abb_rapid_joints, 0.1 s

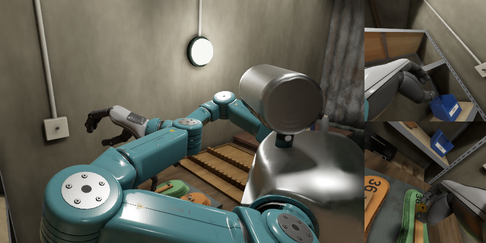R joints 116 41 -119 109 71 -40 44, 535 -124 72, 0 -1 -100, 81 58 -1, 28, tips 16 25 124, 24 68 125, 6 68 125. L joints 120 33 -83 136 22 -115 99, 506 124 393, 83 5 -55, -52 -25 -81, 31, tips 15 -24 124, 24 -70 125, 6 -70 125. Torso joints 265. Base. Camera 101 594 614, 35 -89 -30, -93 -37 0
T_ROB_R: MoveAbsJ [116.2,40.6,-118.6,108.7,70.8,-39.6,43.6], vmax, fine, tool0;
T_ROB_R: g_MoveTo 28.3;
T_ROB_R: Set_thumb [15.7,25.1,124.1];
T_ROB_R: Set_index [24.0,68.3,125.4];
T_ROB_R: Set_middle [5.9,68.4,125.4];
T_ROB_L: MoveAbsJ [119.7,32.8,-82.8,135.8,21.9,-115.1,99.3], vmax, fine, tool0;
T_ROB_L: g_MoveTo 31.3;
T_ROB_L: Set_thumb [15.3,-23.8,124.5];
T_ROB_L: Set_index [23.8,-70.0,125.4];
T_ROB_L: Set_middle [6.4,-70.2,125.0];
Set_torso [264.8];
Set_base [0.0,0.0,0.0];

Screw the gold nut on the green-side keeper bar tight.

T_ROB_R: MoveAbsJ [113.6,41.8,-116.1,101.9,93.8,-35.0,5.8], vmax, fine, tool0;
T_ROB_R: g_MoveTo 28.6;
T_ROB_R: Set_thumb [15.6,25.2,124.1];
T_ROB_R: Set_middle [5.9,68.8,125.4];
T_ROB_L: MoveAbsJ [119.7,32.7,-82.8,135.7,21.9,-115.1,99.4], vmax, fine, tool0;
T_ROB_L: g_MoveTo 31.7;
T_ROB_L: Set_thumb [15.5,-23.4,124.6];
T_ROB_L: Set_index [23.9,-70.2,125.5];
T_ROB_L: Set_middle [6.4,-70.5,125.1];
Set_base [-0.1,0.0,0.0];
